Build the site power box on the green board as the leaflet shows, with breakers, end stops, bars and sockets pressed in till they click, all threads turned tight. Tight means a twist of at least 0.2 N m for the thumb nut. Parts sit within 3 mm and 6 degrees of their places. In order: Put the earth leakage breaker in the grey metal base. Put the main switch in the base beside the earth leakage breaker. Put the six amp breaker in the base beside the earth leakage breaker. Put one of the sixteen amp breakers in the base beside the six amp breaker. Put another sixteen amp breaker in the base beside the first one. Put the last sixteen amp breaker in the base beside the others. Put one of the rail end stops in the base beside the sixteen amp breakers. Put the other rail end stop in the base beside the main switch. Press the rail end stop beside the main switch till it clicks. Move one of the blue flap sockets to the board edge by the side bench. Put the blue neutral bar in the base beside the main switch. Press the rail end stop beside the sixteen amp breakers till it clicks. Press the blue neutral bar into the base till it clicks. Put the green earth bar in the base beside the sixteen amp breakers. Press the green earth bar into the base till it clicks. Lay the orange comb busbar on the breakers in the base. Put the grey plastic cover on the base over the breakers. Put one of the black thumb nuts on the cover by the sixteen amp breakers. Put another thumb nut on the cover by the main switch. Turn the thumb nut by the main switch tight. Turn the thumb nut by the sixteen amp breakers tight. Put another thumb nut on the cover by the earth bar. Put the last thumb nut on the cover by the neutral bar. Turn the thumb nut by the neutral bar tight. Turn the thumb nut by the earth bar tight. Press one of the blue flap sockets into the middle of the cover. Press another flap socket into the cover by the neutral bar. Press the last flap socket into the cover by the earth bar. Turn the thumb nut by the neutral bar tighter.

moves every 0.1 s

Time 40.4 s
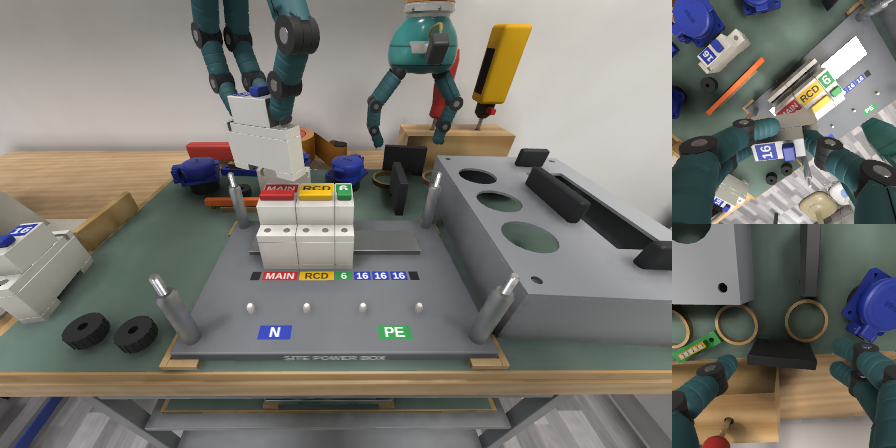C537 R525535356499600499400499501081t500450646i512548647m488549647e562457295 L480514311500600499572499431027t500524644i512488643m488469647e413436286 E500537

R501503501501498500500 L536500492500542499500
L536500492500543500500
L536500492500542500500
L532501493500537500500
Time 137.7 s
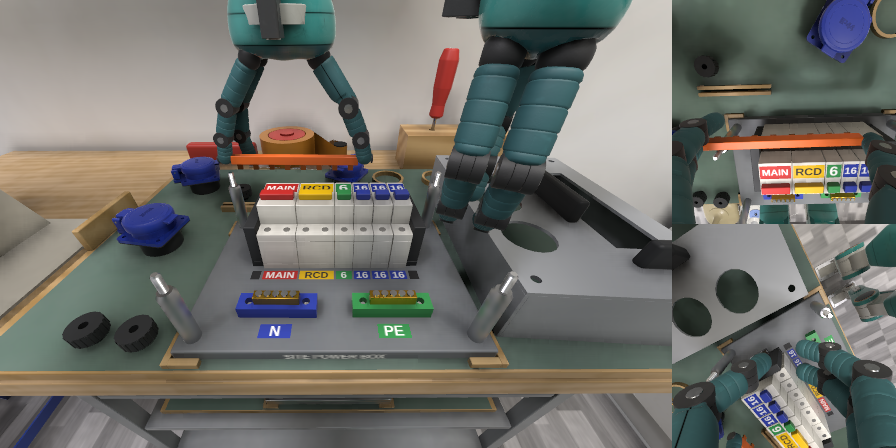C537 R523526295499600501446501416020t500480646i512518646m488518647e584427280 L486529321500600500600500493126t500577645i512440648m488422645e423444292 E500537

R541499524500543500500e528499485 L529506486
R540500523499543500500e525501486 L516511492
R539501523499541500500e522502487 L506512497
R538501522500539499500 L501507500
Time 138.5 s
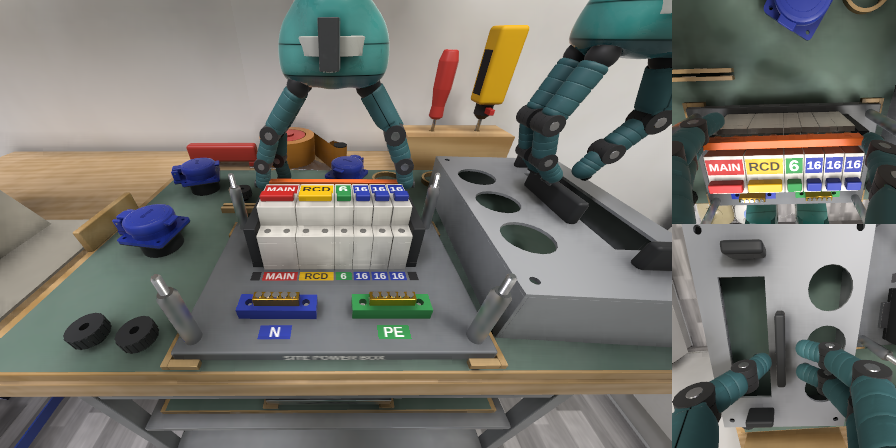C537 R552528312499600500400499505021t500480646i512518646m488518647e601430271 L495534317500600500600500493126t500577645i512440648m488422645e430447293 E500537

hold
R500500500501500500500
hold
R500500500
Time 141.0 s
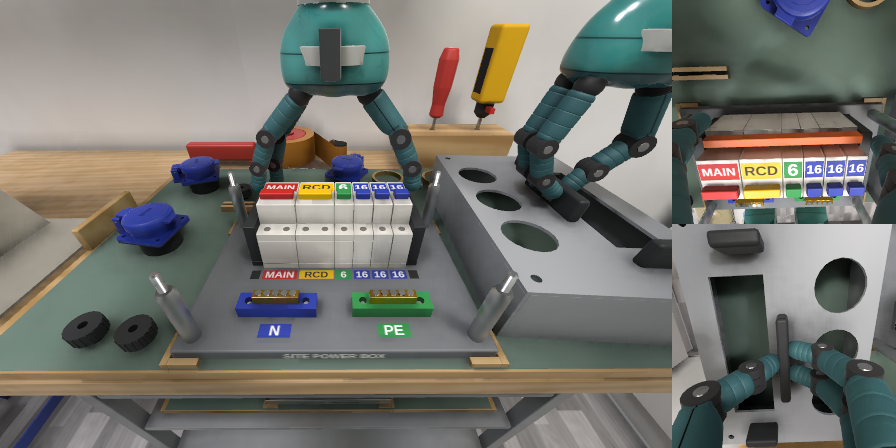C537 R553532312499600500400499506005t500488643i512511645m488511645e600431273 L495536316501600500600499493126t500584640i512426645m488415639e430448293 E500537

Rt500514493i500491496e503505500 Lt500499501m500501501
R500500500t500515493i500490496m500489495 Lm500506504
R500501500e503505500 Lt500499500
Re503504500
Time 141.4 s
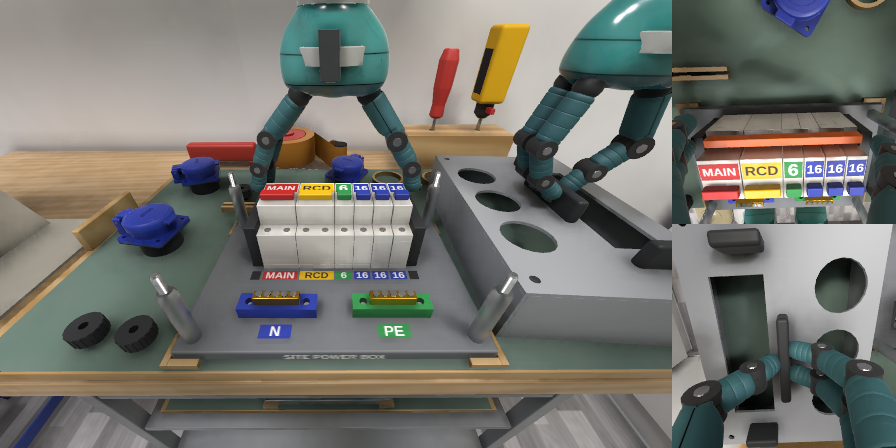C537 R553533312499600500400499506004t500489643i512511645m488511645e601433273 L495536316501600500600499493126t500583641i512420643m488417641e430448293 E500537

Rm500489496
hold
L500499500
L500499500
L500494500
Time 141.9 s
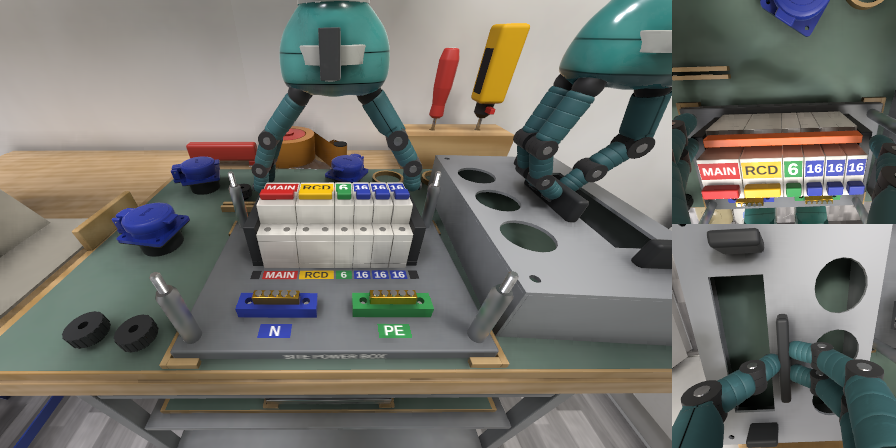C537 R553532312499600500400499506004t500489643i512511645m488511645e602433273 L495536316501600500600499493126t500583641i512419643m488418642e430447293 E500537

L500488500
L499479501500496500500
L497472503500490500500t500497502i500504502m500504502
L495476506500481500500t500489504i500512503m500512504e497482494
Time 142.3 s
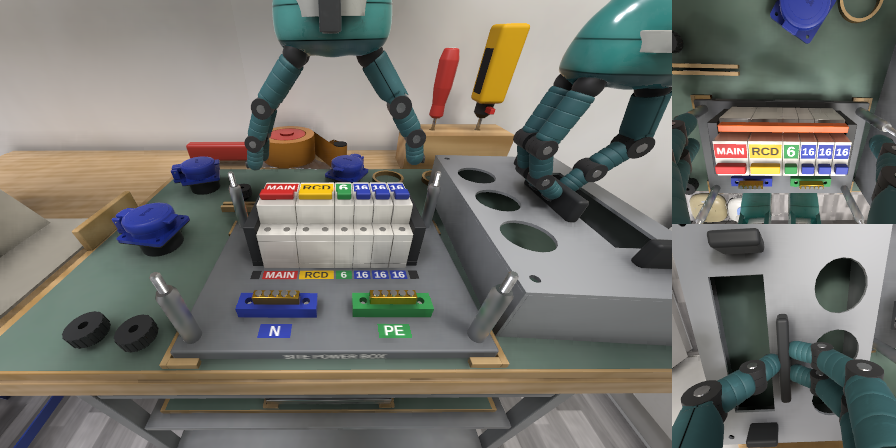C537 R553532312499600500400499506004t500489643i512511645m488511645e602433273 L495527317501600500600499501126t500582641i512420643m488419643e428443292 E500537

L492485508500472500500t500489504i500512504m500512504
L490492510500465500500t500490503
L489498512499460500500t500496501i500512501m500512501
L489500513499459500500t500497500i500512500m500513500
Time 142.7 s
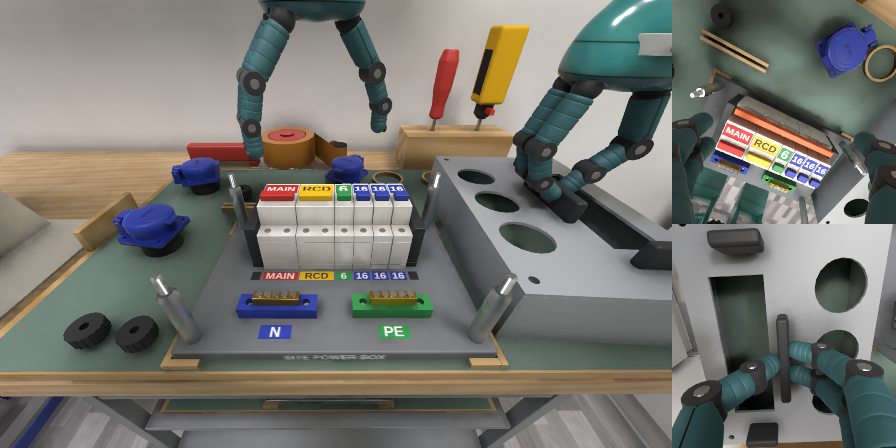C537 R553533312499600500400499506004t500489643i512511645m488511645e601434273 L491523321501600500587499550121t500570646i512433647m488432647e427439290 E500537

R500500500 L489500512500459500500t500496500i500511500m500512500
R500496500 L489500512500458500500t500490500i500511500m500511500e500492498
R500490500 L489500512500458500500t500489500i500511500m500511500
R500479501 L489499512500459500500t500490500i500504500m500505500
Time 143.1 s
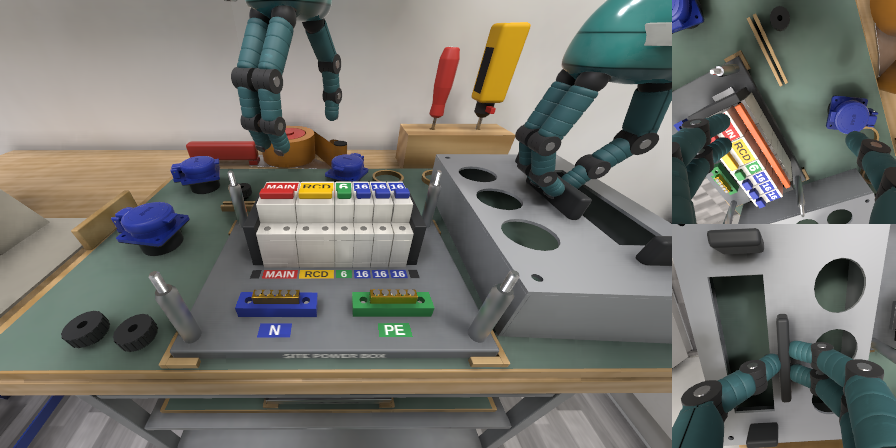C537 R553531311499600500400499506005t500489643i512511645m488511646e602433272 L486523326500600500540500592097t500562646i512448647m488447647e427436290 E500537

R499470501 L488498512500459500500t500491500i500504500m500505500
R498465499500499499500i500489496m500488495 L488501512500458500500t500492500i500502500
R496463499500497499500e500485490 L489501512500458500500t500498500i500501500m500501500
R489464498500491500500e496485493 L489500512500459500500t500497500i500506500m500506500
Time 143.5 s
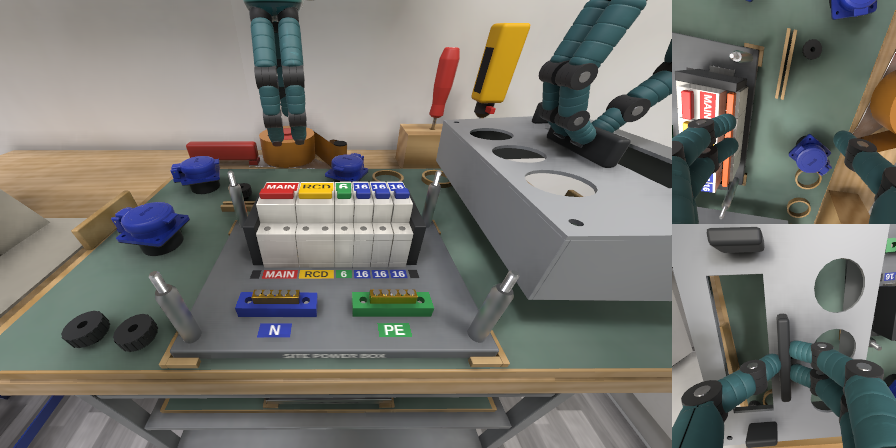C537 R552516311500600500400500504004t500489643i512511645m488511646e604427268 L481522332500600501478499597084t500553646i512451647m488452647e427434289 E500537

R480469496500484500500e492487498 L489500511499459500500t500499500i500501500m500501500
R471479493500476500500e487491505 L488501511499458500500t500497500i500502500m500502500
R465488492500471500500e483495511 L488501512500459500500t500488500i500507500m500507500
R463495492500470500500e477497515 L489500512500459500500t500497500i500499500m500498500
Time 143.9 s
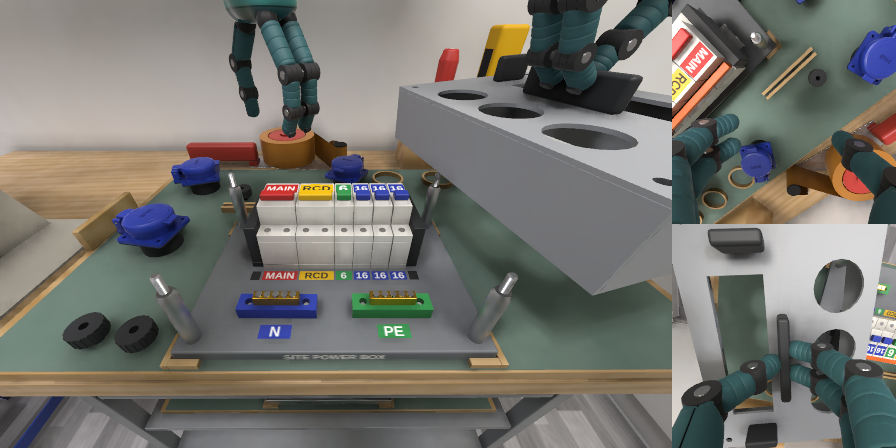C537 R540507309499600501405500470004t500489643i512511645m488511646e598423269 L475523337500600500424500565077t500549646i512454647m488455647e428433289 E500537

R462499492499469500500e476498516 L489500512500459500500
R462499491500469500500 L490498512501462500500
R462503490500469500500 L490503508500467500500m500498500
R462501492500469501500 L494499507500477499500
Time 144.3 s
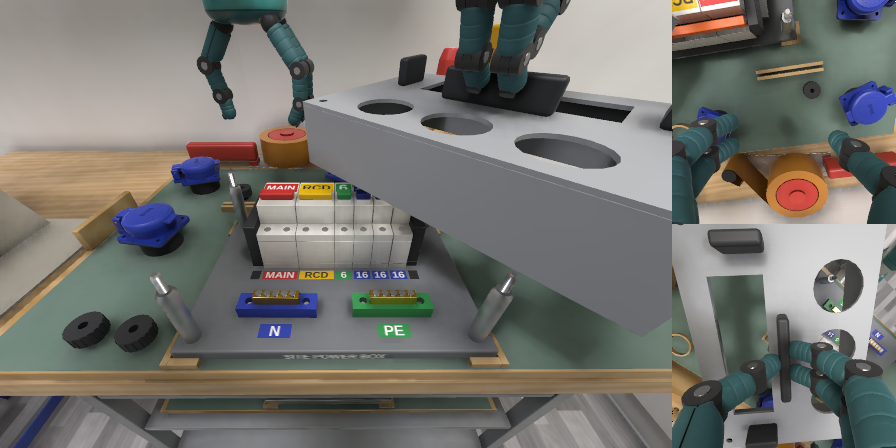C537 R523507305500600500429500429004t500489643i512511645m488511646e587423277 L471523342499600500401499513078t500548646i512453647m488453647e429433289 E500537

R463501492500470501500e473503514 L496499504500486500500
R462502491500469500500e471504514 L498501501500493500500
R462501491500469500500e470505513
R465502491500471500500e471505511
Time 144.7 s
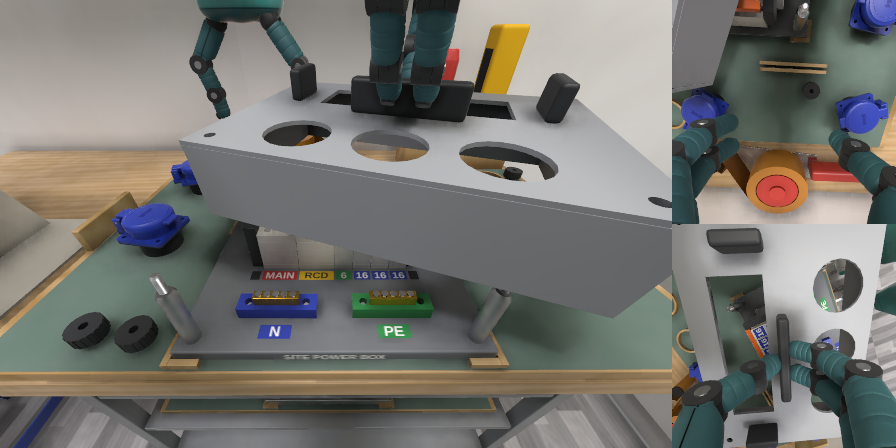C537 R506508301500600500469500405004t500489643i512511645m488511646e574425283 L470523343500600500400500499079t500548646i512453647m488453647e429433288 E500537

R469502492500475500500e474505509
R478501495500482501500e482504506
R486500497500488501500
R494499498
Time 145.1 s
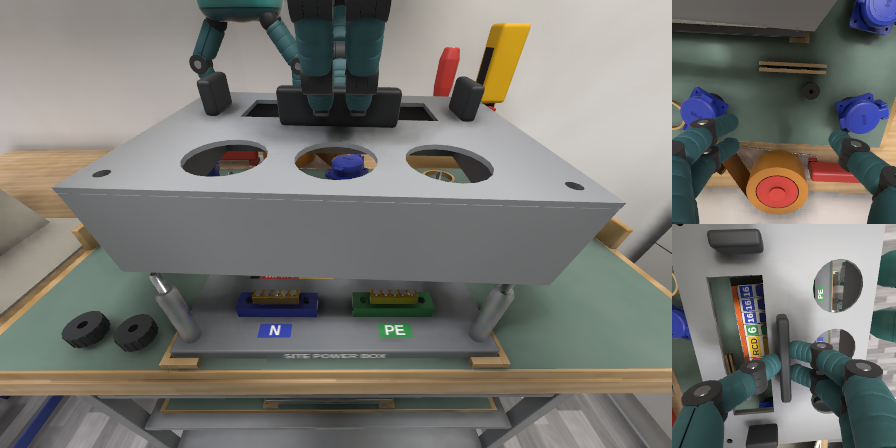C537 R496509298500600500499500400004t500489643i512511645m488511646e566427286 L470523343500600500400500500079t500548646i512453647m488453647e429432289 E500537

R498499499500499500500
R500499500
hold
Rt500514494i500488495m500487495
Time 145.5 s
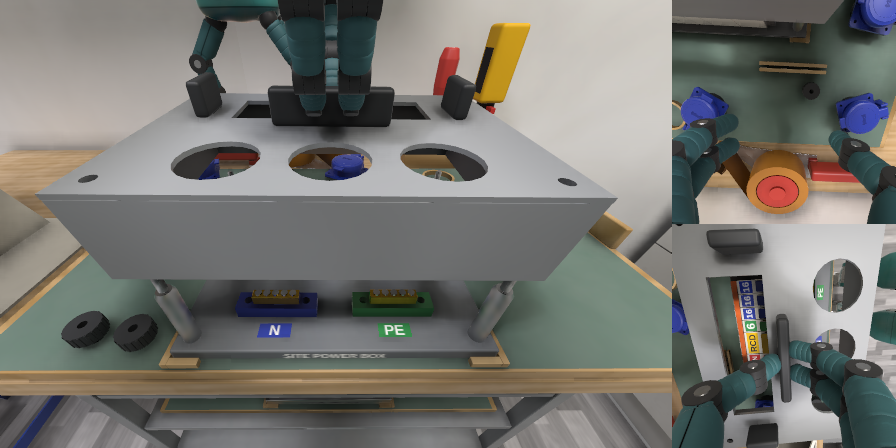C537 R495509298500600500500500400004t500489643i512511645m488511646e565427286 L470522343500600500400500500079t500548646i512453647m488453647e429432289 E500537

L500500500
R500499500499500500500
R501500501498500500500
R501500502497500499500
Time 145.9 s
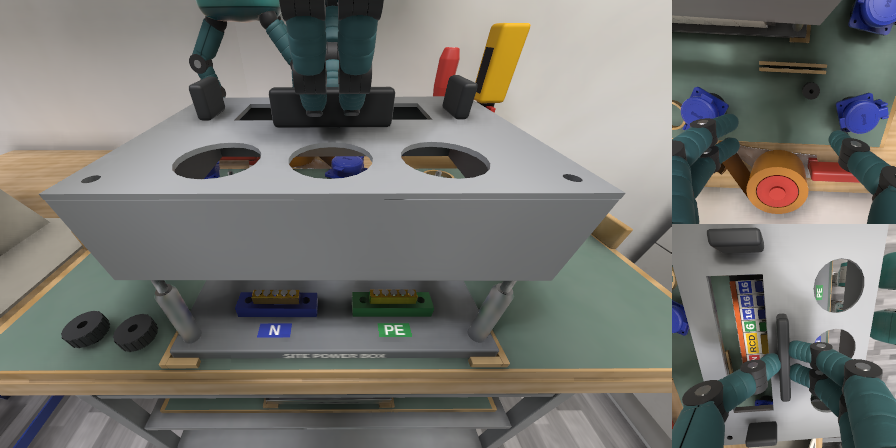C537 R495509298500600499500499400004t500489644i512511645m488511646e565428286 L470522343500600500400500500079t500548646i512453647m488453647e429432289 E500537

R500500502496500499500
R500502500496500500500
R500504500
R500507500
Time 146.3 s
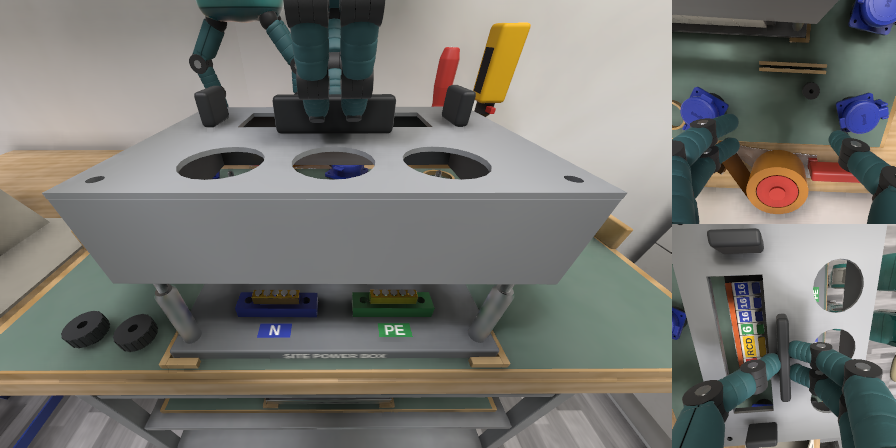C537 R496510299500600493500493400004t500489644i512511645m488511646e565430287 L470522343500600500400500500079t500548646i512453647m488453647e429432289 E500537

R500512500
R500516499
R500518499e495507503
R500518500e495506503
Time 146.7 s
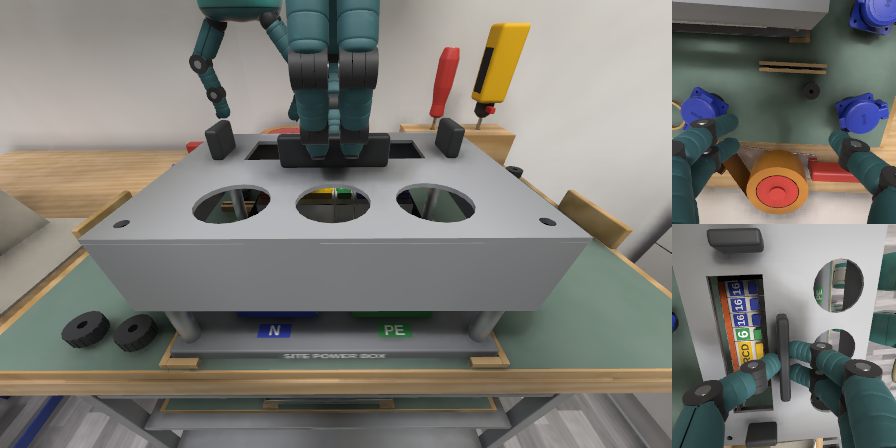C537 R496517299501600493500493400004t500489644i512511645m488511646e564433289 L470523343500600500400500500079t500548646i512453647m488453647e429433289 E500537

R500516500
R501515499
R500509500
R500504500
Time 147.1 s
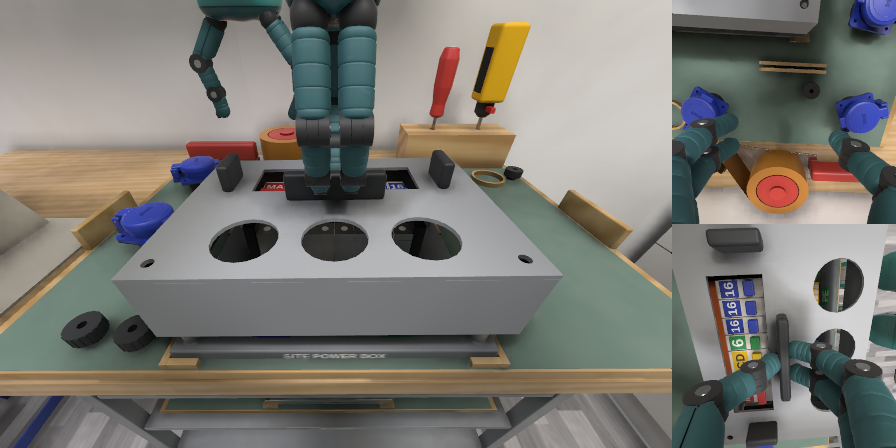C537 R496523299501600493500493400004t500489644i512511645m488511646e563436290 L470522343500600500400500500079t500548646i512453647m488453647e429432289 E500537

hold
hold
R500500500502499500500
R500501500503499501500
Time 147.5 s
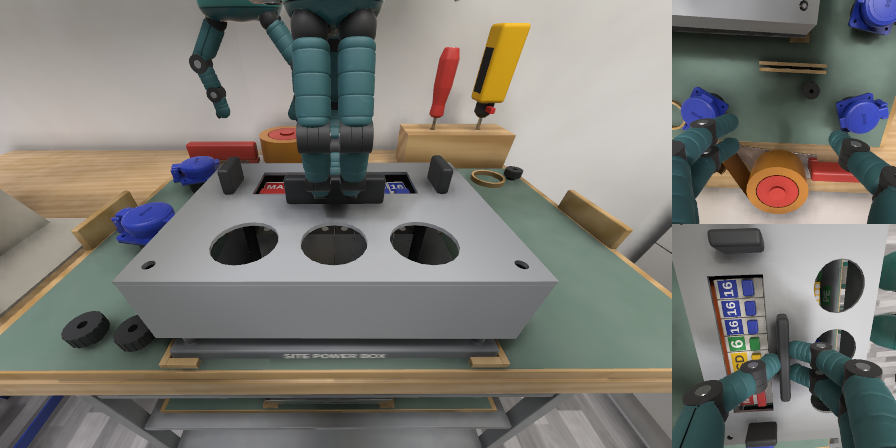C537 R496524299500600494500494400004t500489644i512511645m488511646e563436290 L470522343500600500400500500079t500548646i512453647m488453647e429432289 E500537

R499503500502499501500
R500505500
R500506500
R500506500
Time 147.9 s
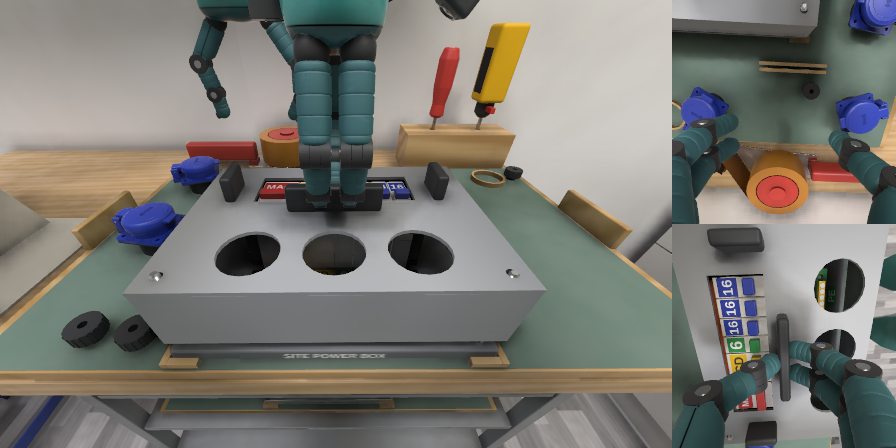C537 R496526299500600496501496400004t500489644i512511645m488511646e563437291 L470522343500600500400500500079t500548646i512453647m488453647e429432289 E500537

R500506499
R501506500
R500503500
hold
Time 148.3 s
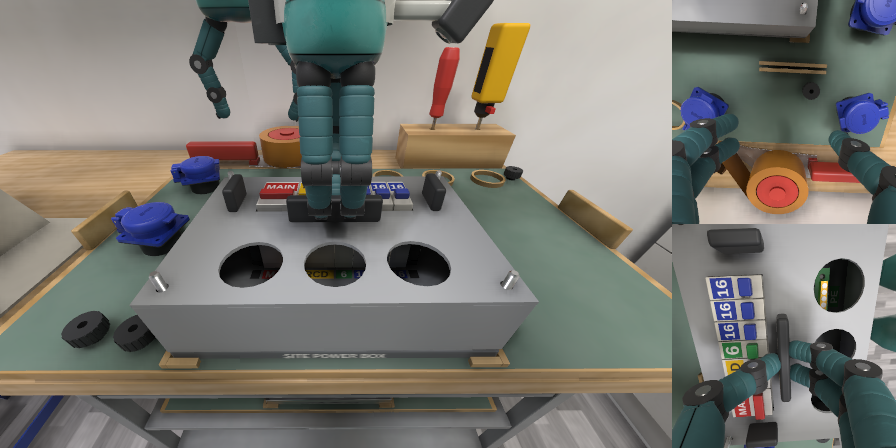C537 R496529299500600496501496400004t500489644i512511646m488511646e562439291 L470522343500600500400500500079t500548646i512453647m488453647e429432289 E500537

hold
R500501500t500511495i500491496m500490495 L498504499t500496500i500504500m500504500
Rt500504499i500497499m500497499 L496509498t500488500i500512500m500512500
Rt500499500i500501500m500501500 L492516496
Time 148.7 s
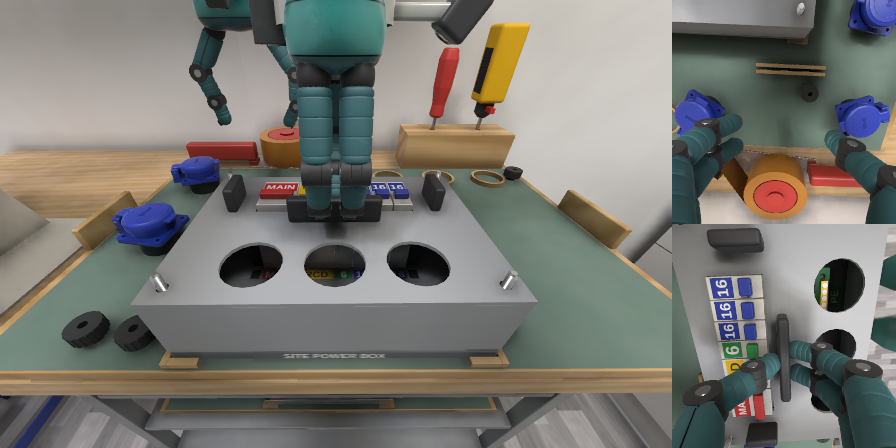C537 R496529299500600496501496400006t500489644i512512646m488511646e562439291 L469525342500600500400500500066t500542646i512459647m488459647e428433289 E500537

R500499500t500499500i500501500m500501500 L489522495t500490500i500512500m500512500
R500494500 L487527493t500489500i500512500m500512500
R499487499e499490496 L486530493t500488500i500512500m500512500
R493483497500501500500t500495500i500505500m500506500 L487528493t500494499i500504499m500504499
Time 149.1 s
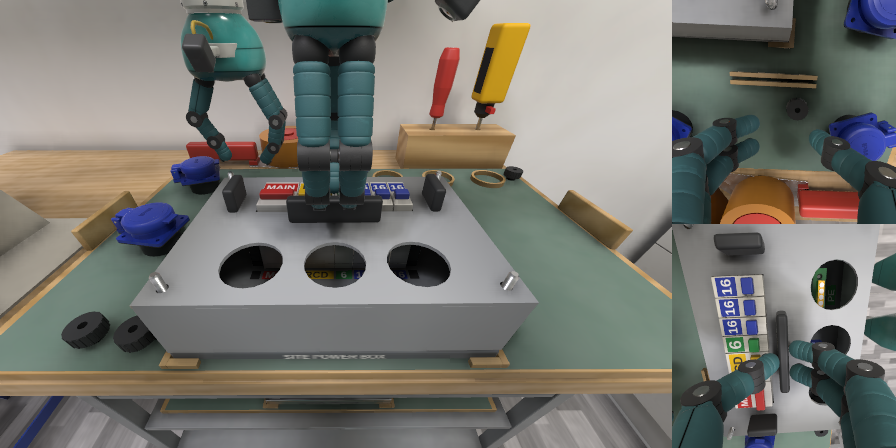C537 R495525298500600496501496400008t500487644i512513646m488512646e563437291 L463538339500600500400500500039t500529646i512472647m488472647e425437290 E500537

R485483493501503500500t500488500i500511500m500512500 L488525493t500497500i500503500m500503500
R470490487501506499500t500488501i500511501 L491519495t500495499i500504499m500504499
R455497481501509499500e456496499 L494511498t500487497i500510498m500510498
R445502476501511500500e446498496 L497505499t500497500i500502500m500502500
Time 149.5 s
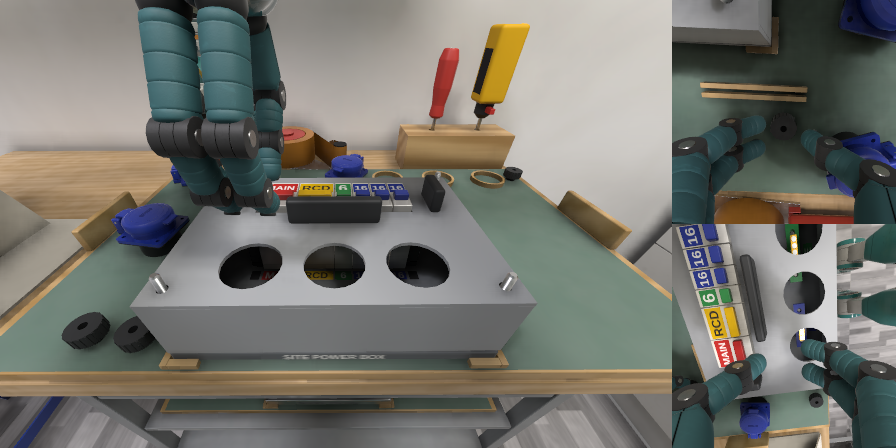C537 R480522292500600498490498401030t500476645i512523646m488523646e551434290 L460545337500600500400500500025t500521644i512478646m488478645e423441290 E500537

R443507474502511500500i500502500e443502492 Lt500502501
R448517477502510500500e445509491
R457530480501509501500e451518492
R472539487501506501500
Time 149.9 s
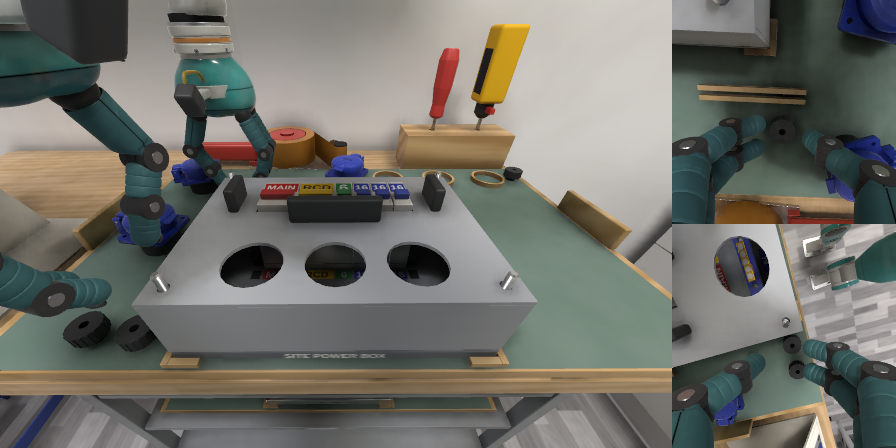C537 R459531282500600499476500403032t500475645i512524646m488524646e527438286 L460545337500600500400500500032t500525646i512476646m488476646e423441291 E500537

R486539494
R495531497500501501500
R499520500
R500509501
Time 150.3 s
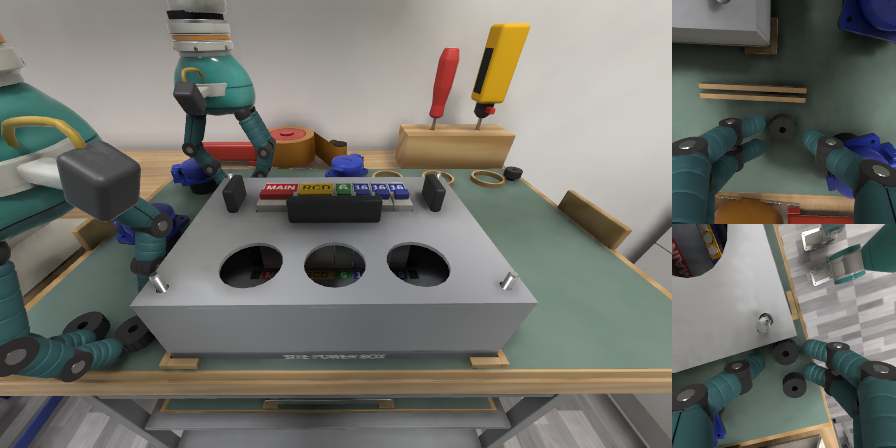C537 R456543281500600500474500403032t500475645i512525646m488524646e520447286 L460545337500600500400500500032t500525646i512476646m488476646e423441291 E500537

hold
hold
R500504500
R500508500t500503500i500496500m500497500
R500510500i500498500m500499500e495503498
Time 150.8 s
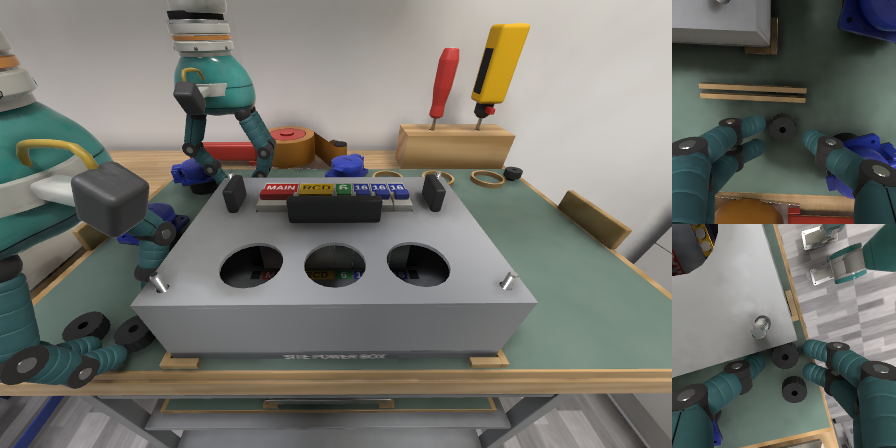C537 R456545281500600500474500403031t500475645i512524646m488524646e520449286 L460545337500600500400500500032t500525646i512476646m488476646e423441291 E500537

R500508501t500506498i500496499m500496499e495502498
R500504500501500500500t500501500i500499500m500500501e498502499
Rt500504499i500496499m500497499e499502500
R500500500t500499501i500499501m500499501
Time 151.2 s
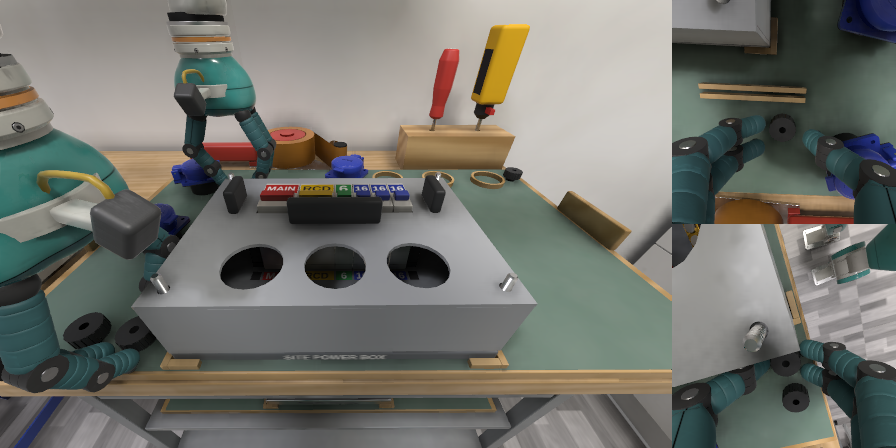C537 R456548282500600501474501403025t500479645i512521646m488522646e519450286 L460545337500600500400500500032t500525646i512476646m488476646e423441290 E500537

Rt500502500i500499500m500498500
Rt500501501i500499501m500498501
R500500500t500504500i500496500m500495500
hold
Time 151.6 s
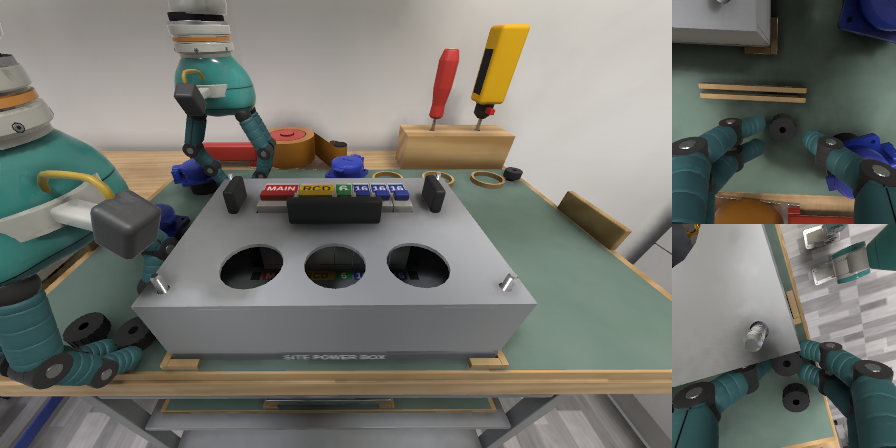C537 R456548282500600501474501403019t500482645i512518647m488518647e519450286 L460545337500600500400500500032t500525646i512476646m488476646e423441290 E500537

Rt500504500i500495500m500495500
Rt500499500i500495500m500500499
Rt500503499i500498499m500497499
Rt500507497i500496498m500495498
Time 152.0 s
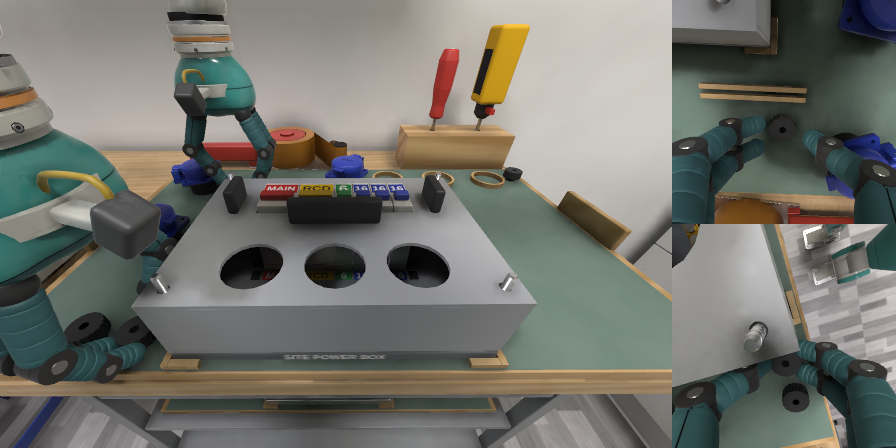C537 R456548281500600501474501403018t500482645i512516647m488517646e519450286 L460545337500600500400500500032t500525646i512476646m488476646e423441290 E500537

Rt500510496i500495498m500493498
Rt500508497i500496498m500495498
Rm500494499
R500501500t500506498m500494498
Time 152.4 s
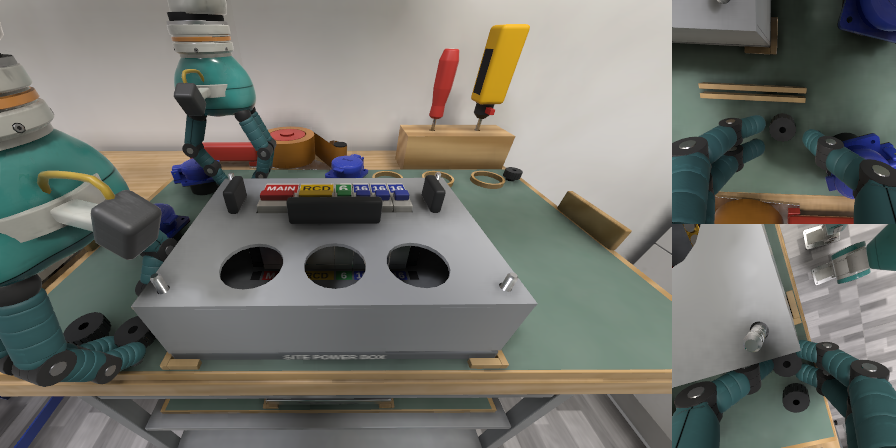C537 R456548282500600501474501403016t500483645i512516646m488517647e519450286 L460545337500600500400500500032t500525646i512476646m488476646e423441290 E500537

hold
hold
hold
R500495500
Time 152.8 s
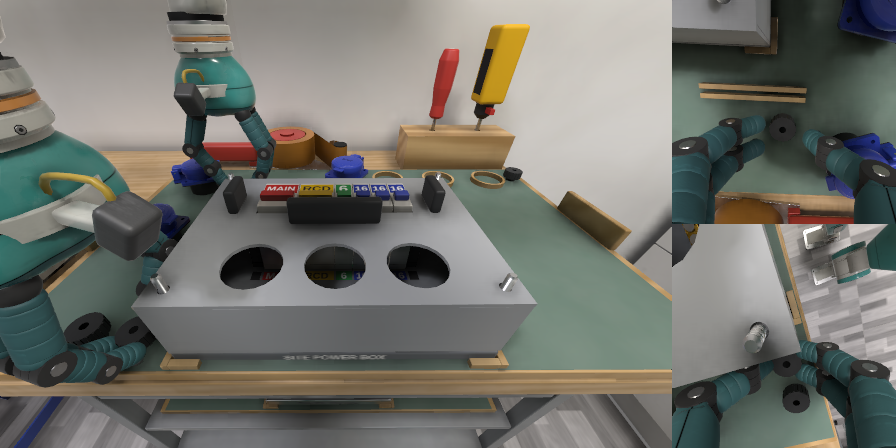C537 R456548282500600501474501403016t500483645i512516646m488517646e519450286 L460545337500600500400500500032t500525646i512476646m488476646e423441290 E500537

R500487500
R501475501500501500500t500507498i500495499m500494498
R503464502500502500500t500508498e510476499
R512456507500506500500e519469499
